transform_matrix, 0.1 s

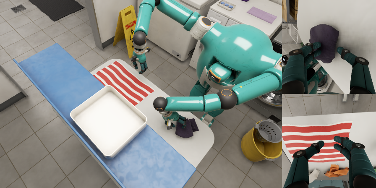R 393 -394 973, 0 0 -100, 1 100 0, 24, tips 0 -21 145, 12 20 147, -12 20 147. L 466 -3 859, -29 46 -84, 46 -70 -54, 42, tips 0 30 145, 12 -29 147, -12 -28 146. Base. Camera 929 112 1809, -41 -37 -83, -69 72 2
right matrix: -1.000 0.009 0.003 0.393 0.009 1.000 -0.001 -0.394 -0.003 -0.001 -1.000 0.973; gripper: 0.024; thumb: 0.000 -0.021 0.145; index: 0.012 0.020 0.147; middle: -0.012 0.020 0.147
left matrix: 0.841 0.456 -0.291 0.466 0.540 -0.705 0.460 -0.003 0.005 -0.544 -0.839 0.859; gripper: 0.042; thumb: 0.000 0.030 0.145; index: 0.012 -0.029 0.147; middle: -0.012 -0.028 0.146
base: 0.000 0.000 0.000

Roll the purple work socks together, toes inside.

right matrix: -1.000 0.009 0.003 0.393 0.009 1.000 -0.001 -0.395 -0.003 -0.001 -1.000 0.973; thumb: 0.000 -0.021 0.146
left matrix: 0.841 0.457 -0.289 0.466 0.541 -0.705 0.458 -0.003 0.006 -0.542 -0.841 0.851; index: 0.012 -0.029 0.146; middle: -0.012 -0.029 0.146
